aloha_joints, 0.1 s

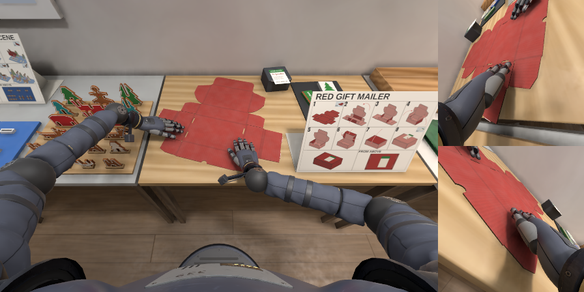R joints 32 33 -77 101 -11 -62 77, 495 -90 765, 23 -2 -97, 97 13 22, 31, tips 56 104 74, 26 144 96, 4 155 99, -18 144 98, -39 122 87. L joints 50 37 -63 55 98 -53 -69, 609 258 788, 4 3 -100, -39 92 1, 31, tips 55 -104 75, 26 -144 96, 3 -156 98, -17 -145 98, -39 -120 89. Torso joints 749. Base. Head 0 56. Camera 119 1 1449, 57 0 -82, 0 -100 0
[0.879, 0.647, -1.101, 0.963, 1.707, -0.924, -1.210, 0.32, 0.055, -0.104, 0.075, 0.026, -0.144, 0.096, 0.003, -0.156, 0.098, -0.017, -0.145, 0.098, -0.039, -0.120, 0.089, 0.558, 0.572, -1.347, 1.756, -0.194, -1.088, 1.344, 0.32, 0.056, 0.104, 0.074, 0.026, 0.144, 0.096, 0.004, 0.155, 0.099, -0.018, 0.144, 0.098, -0.039, 0.122, 0.087, 0.749, 0.000, 0.000, 0.000, 0.000, 0.969]

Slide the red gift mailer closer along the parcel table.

[0.831, 0.764, -1.161, 1.192, 1.650, -0.839, -1.031, 0.31, 0.056, -0.103, 0.075, 0.027, -0.143, 0.097, 0.005, -0.153, 0.102, -0.018, -0.144, 0.097, -0.040, -0.122, 0.086, 0.534, 0.624, -1.365, 1.819, -0.191, -1.075, 1.330, 0.29, 0.056, 0.104, 0.074, 0.027, 0.142, 0.099, 0.004, 0.153, 0.102, -0.018, 0.145, 0.097, -0.040, 0.123, 0.085, 0.748, 0.000, 0.000, 0.000, 0.001, 0.969]
